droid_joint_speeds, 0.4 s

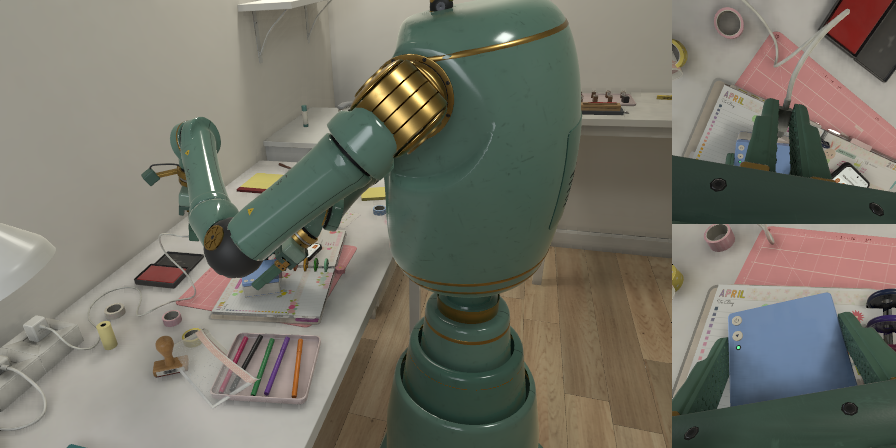R joints 46 9 -90 93 10 -68 -92, 444 106 788, 67 42 -61, 54 -84 1, 85. L joints 53 24 -44 97 87 -133 -57, 539 172 908, 23 4 -97, 49 -87 8, 11. Torso joints 327. Base. Camera -140 864 1382, 40 -79 -46, -91 -41 -7

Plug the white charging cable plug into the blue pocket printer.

[0.00, 0.00, 0.00, 0.00, 0.00, 0.00, 0.00, 0.31, -0.12, -0.29, -0.09, -0.74, -0.32, 0.50, -0.38, 1.00, 0.000, 0.000, 0.000, 0.000]
